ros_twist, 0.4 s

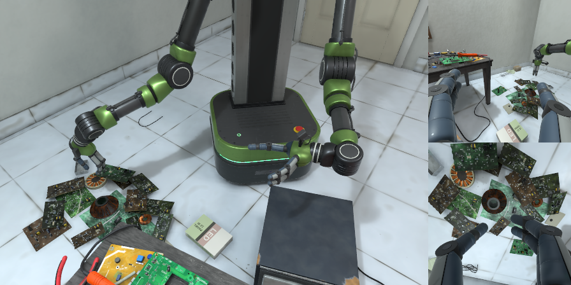R 280 -732 262, 0 0 -100, 35 94 0, 39, tips 0 -29 145, 12 27 146, -12 27 146. L 535 -135 474, 18 -98 -4, -98 -17 -7, 126, tips 0 75 145, 12 -74 147, -12 -74 147. Camera 1101 -310 1063, -75 5 -66, 10 99 -3

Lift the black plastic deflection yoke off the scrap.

right_twist: {linear: {x: 0.000, y: 0.001, z: -0.092}, angular: {x: 0.00, y: 0.00, z: 0.00}}
right_gripper: {position: 0.039}
right_thumb: {thumb_x: 0.000, thumb_y: 0.000, thumb_z: 0.000}
right_index: {index_x: 0.000, index_y: 0.000, index_z: 0.000}
right_middle: {middle_x: 0.000, middle_y: 0.000, middle_z: 0.000}
left_twist: {linear: {x: 0.001, y: -0.001, z: -0.091}, angular: {x: 0.00, y: 0.00, z: 0.00}}
left_gripper: {position: 0.126}
left_thumb: {thumb_x: 0.000, thumb_y: 0.000, thumb_z: 0.000}
left_index: {index_x: 0.000, index_y: 0.000, index_z: 0.000}
left_middle: {middle_x: 0.000, middle_y: 0.000, middle_z: 0.000}
